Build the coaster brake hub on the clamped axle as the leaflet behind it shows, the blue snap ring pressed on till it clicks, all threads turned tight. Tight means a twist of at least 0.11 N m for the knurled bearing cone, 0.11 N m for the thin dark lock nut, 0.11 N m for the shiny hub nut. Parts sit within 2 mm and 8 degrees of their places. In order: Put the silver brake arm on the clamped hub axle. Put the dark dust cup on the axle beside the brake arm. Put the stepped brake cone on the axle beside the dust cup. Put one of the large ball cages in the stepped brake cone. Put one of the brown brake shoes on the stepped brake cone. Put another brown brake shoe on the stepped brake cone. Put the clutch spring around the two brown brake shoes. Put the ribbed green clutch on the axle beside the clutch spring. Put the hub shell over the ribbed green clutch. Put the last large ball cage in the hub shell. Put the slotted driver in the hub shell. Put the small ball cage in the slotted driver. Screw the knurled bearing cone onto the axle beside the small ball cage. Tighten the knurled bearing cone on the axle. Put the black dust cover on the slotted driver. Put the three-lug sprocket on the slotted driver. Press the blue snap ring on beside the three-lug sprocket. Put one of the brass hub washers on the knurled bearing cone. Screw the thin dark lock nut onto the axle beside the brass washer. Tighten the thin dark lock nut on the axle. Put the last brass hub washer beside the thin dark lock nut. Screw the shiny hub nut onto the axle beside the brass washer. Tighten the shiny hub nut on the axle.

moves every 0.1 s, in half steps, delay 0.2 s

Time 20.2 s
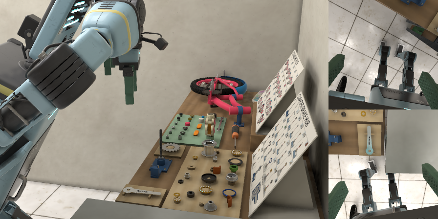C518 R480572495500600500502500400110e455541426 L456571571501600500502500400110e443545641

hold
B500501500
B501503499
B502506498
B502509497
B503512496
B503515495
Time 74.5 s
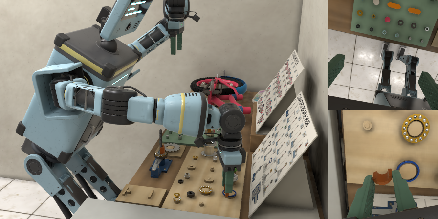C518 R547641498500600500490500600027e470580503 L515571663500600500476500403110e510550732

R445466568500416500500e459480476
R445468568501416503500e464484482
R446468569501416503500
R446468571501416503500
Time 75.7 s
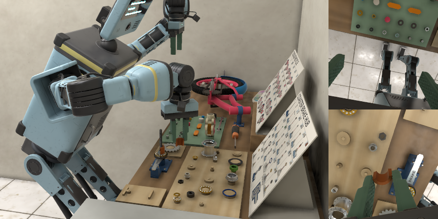C518 R511620543501600500409501459027e451570493 L515571663500600500476500403110e510550732

R449468568500418500500
R454472559500428500500
R462480547501442503500
R478498531501458503500
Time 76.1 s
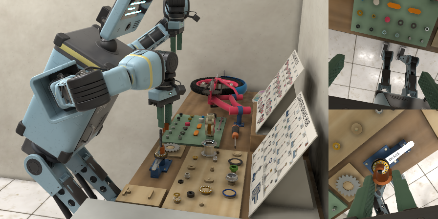C518 R500613557501600500450501414027e454566495 L515571663500600500476500403110e510550732

R491520514500472500500
R496546505500486500500e503516497
R499566502e504524495
R500576500e504534493
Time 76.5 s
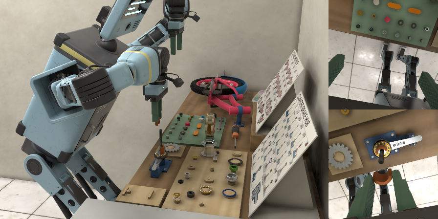C518 R495614563500600500476500403027e456567496 L515571663500600500476500403110e510550732

R500576500e504536493
R500566500e504530495
R500550500
R500528500
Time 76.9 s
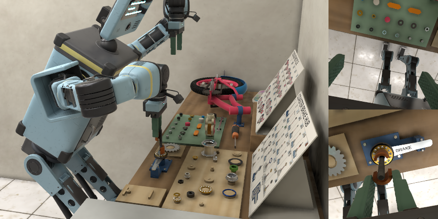C518 R495630563500600500476500403027e457574495 L515571663500600500476500403110e510550732

hold
R500500500500498500500
hold
R500500500500500500500
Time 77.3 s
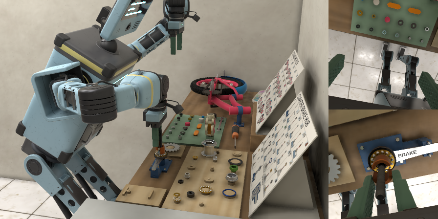C518 R495635563500600500476500403027e458576495 L515571663500600500476500403110e510550732

hold
R498508499
R499514497
R501512498
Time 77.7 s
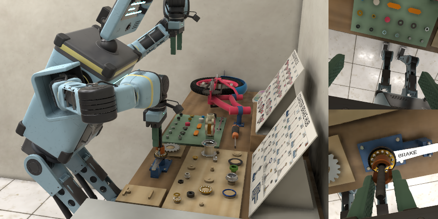C518 R495635563500600500477500403027e458576495 L515571663500600500476500403110e510550732

R504508499
R504504499
R505502497
R505504497
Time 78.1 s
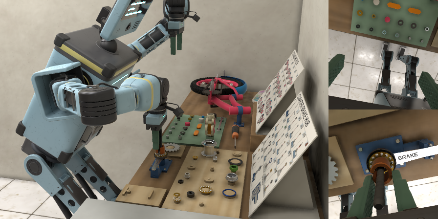C518 R496638562500600500477500403027e458578495 L515571663500600500476500403110e510550732

R504506499
hold
hold
hold
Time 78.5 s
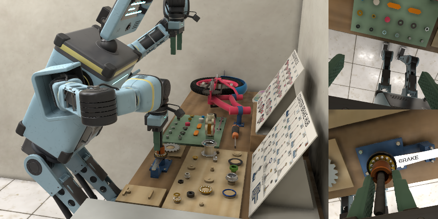C518 R496639562500600500477500403027e458578495 L515571663500600500476500403110e510550732

R500500500500500500511
hold
hold
hold
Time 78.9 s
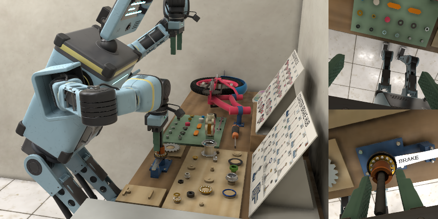C518 R496639562500600500477500403038e458578495 L515571663500600500476500403110e510550732

R500488500
R500466500
R500440500
R500420500e492458504
R510420501e499458508
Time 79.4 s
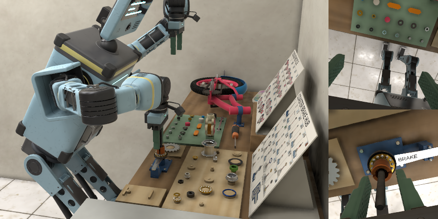C518 R496635562500600500477500403038e458577495 L515571663500600500476500403110e510550732

R525440500e507468511
R546474500500500500497
R566506502500500500497
R583528503
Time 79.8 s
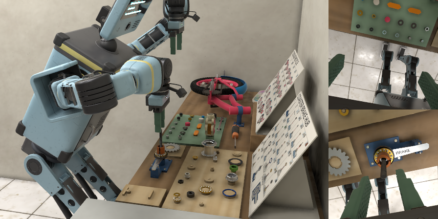C518 R500619562500600500477500403038e459569497 L515571663500600500476500403110e510550732

R591538504
R594540503
R596542503e552516540
R596542503499500497496e553516544
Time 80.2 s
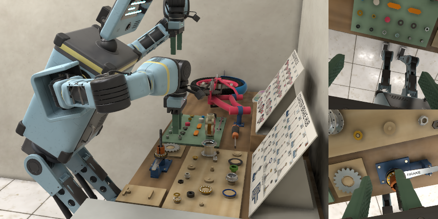C518 R518625563499600501477500403035e470573504 L515571663500600500476500403110e510550732

R596542503e552518546
R589542503
R581546503
R560546502
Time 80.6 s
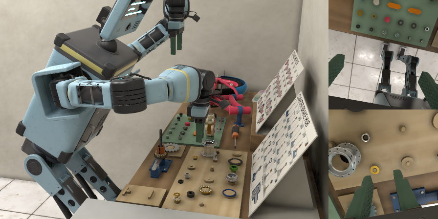C518 R536633564500600500477500403031e478575511 L515571663500600500476500403110e510550732

R532546500
R513536500501500498497
R503518499500500500497
hold
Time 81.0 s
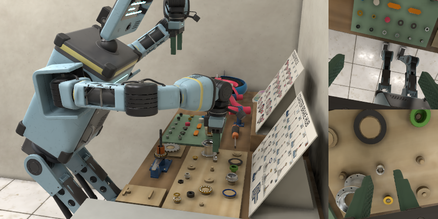C518 R548643564500600500477500403031e486582519 L515571663500600500476500403110e510550732

R500500500
hold
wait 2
R499506504500518500500
R496514507500536500495
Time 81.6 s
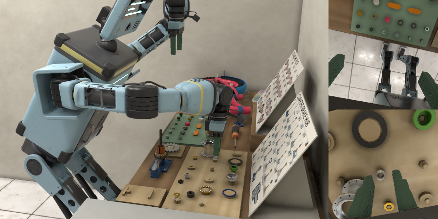C518 R549645564500600500477500403028e486582519 L515571663500600500476500403110e510550732

R496520507501544498500
R496520505501542498500
R497518503500528500500
R499516504500514500500
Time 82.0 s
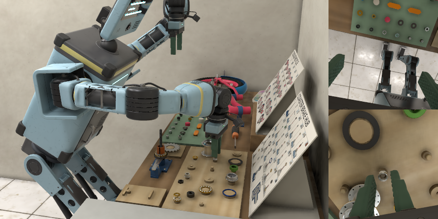C518 R548648566501600500450501413023e486584519 L515571663500600500476500403110e510550732

R499510502
R499504502500500500477
R500500500
hold
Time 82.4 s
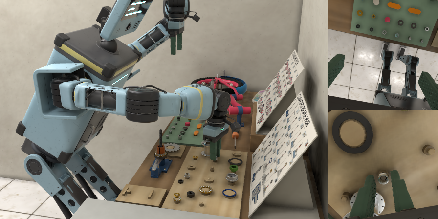C518 R548650566501600500445501417023e486585519 L515571663500600500476500403110e510550732

hold
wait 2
R498476499
R494452500
R472442497e485464482
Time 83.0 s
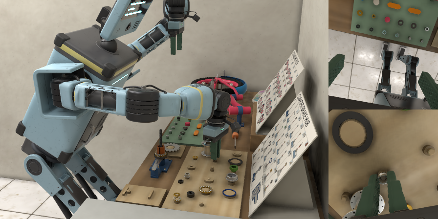C518 R548650566500600500445500417013e486584519 L515571663500600500476500403110e510550732

R445448495e469466465
R424446495e458464455
R412446493
R408442493
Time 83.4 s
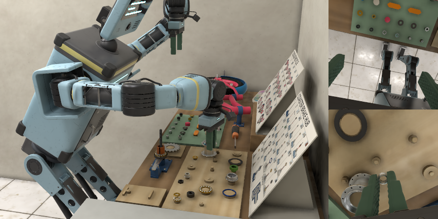C518 R542640566501600500445501417013e482579515 L515571663500600500476500403110e510550732

R406442493
R406440493
R406442493
R409446494e447472470
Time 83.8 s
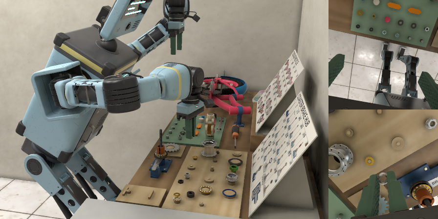C518 R522628564501600500445501417013e471572505 L515571663500600500476500403110e510550732

R418450495e451474476
R439462495e463480484
R461474496
R482488498
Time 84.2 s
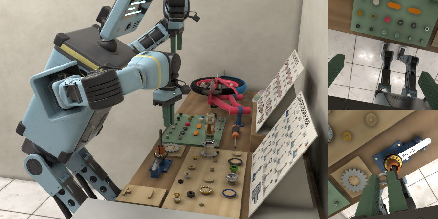C518 R502615562501600500445501417013e458566497 L515571663500600500476500403110e510550732

hold
hold
hold
R502520501
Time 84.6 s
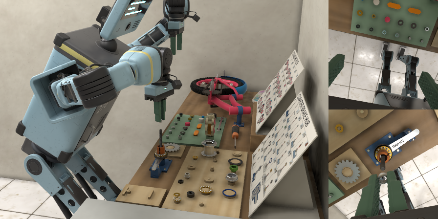C518 R498612562501600500445500417013e456565497 L515571663500600500476500403110e510550732

R502540501
R502540501
R502530501502500501500
R500536500
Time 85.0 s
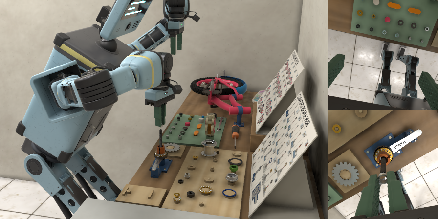C518 R498619562500600500445500417013e457568496 L515571663500600500476500403110e510550732

R500550500
R500562500e503522497
R500568500
R500554500
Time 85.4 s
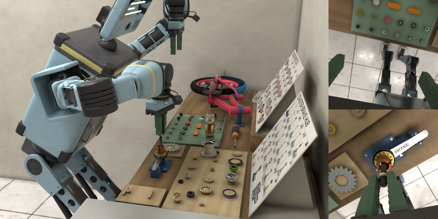C518 R499627562500600501445500417013e458572496 L515571663500600500476500403110e510550732

R500532500
R500514500
hold
hold
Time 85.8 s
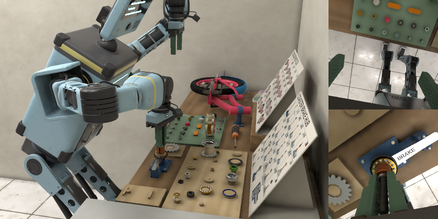C518 R499637562500600501445501417013e459577495 L515571663500600500476500403110e510550732

R500502500500500500511
hold
hold
hold
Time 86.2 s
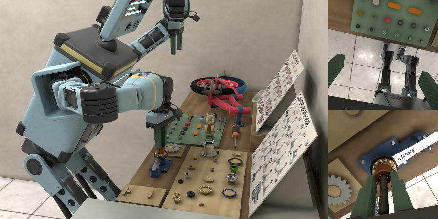C518 R499637562500600500445501417024e459577495 L515571663500600500476500403110e510550732

R500488500
R500466500
R503440499
R503422499
R512426495e498464508
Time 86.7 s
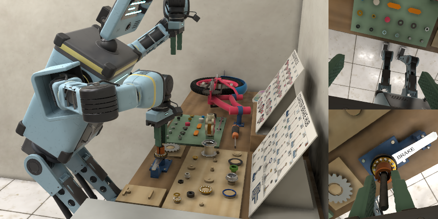C518 R499632562500600501445501417024e458574496 L515571663500600500476500403110e510550732

R526450491e505474510
R547484484499500502504e513488511
R568512478e527506515
R582530474500502500503e531520514
